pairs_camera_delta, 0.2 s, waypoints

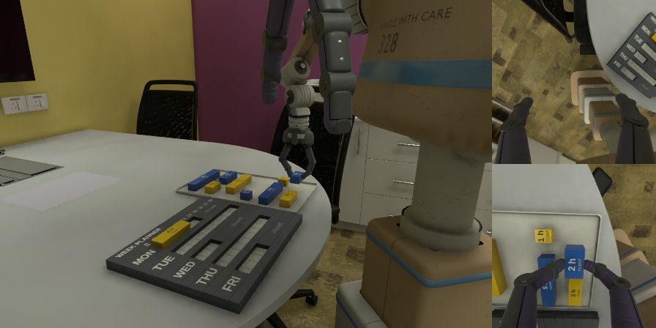R 157 30 1028, 1 96 29, 90 12 -43, 24, tips 0 -20 146, 0 21 146. L 40 -53 269, 2 95 30, -21 -29 93, 126, tips 0 75 146, 0 -74 147. Base. Camera 399, -1 -96 -30

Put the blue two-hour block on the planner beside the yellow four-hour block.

R: position x=-37 y=-4 z=-31 rotation rx=+0.0 ry=+0.0 rz=-0.1 grip=-15 thumb thumb_x=+0 thumb_y=+17 thumb_z=-7 index index_x=+0 index_y=-26 index_z=-11 | L: position x=+0 y=+0 z=+0 rotation rx=+0.1 ry=+0.0 rz=+0.0 | base forward=+0 left=+0 turn_left=+0.0
